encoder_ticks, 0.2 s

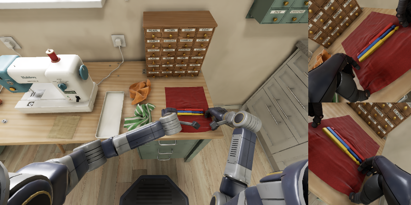R joints 89 4 -65 101 24 -72 -35, 435 -300 248, -2 0 -100, 98 19 -2, 60, tips 15 9 125, 21 84 125, 4 84 125, -12 85 122, -28 87 110. L joints -3 30 -66 83 -5 -77 63, 433 -91 248, 0 0 -100, -99 15 0, 40, tips 15 -9 124, 15 -84 126, 6 -44 74, -10 -40 66, -22 -39 60. Torso joints 587. Base. Head 0 55. Camera 105 -1 904, 57 0 -82, 0 -100 0
3065,2091,1306,3194,2323,1225,1646,60,15,9,125,21,84,125,4,84,125,-12,85,122,-28,87,110,2014,2385,1296,2994,1986,1168,2759,40,15,-9,124,15,-84,126,6,-44,74,-10,-40,66,-22,-39,60,587,0,0,2048,2048,2674

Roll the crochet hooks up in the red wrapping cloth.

3068,2083,1308,3189,2320,1230,1638,60,15,9,125,21,84,125,4,84,125,-12,85,122,-28,86,110,2016,2382,1294,2990,1983,1175,2761,40,15,-9,124,15,-85,126,6,-44,74,-10,-40,66,-21,-39,60,587,0,0,2048,2049,2674
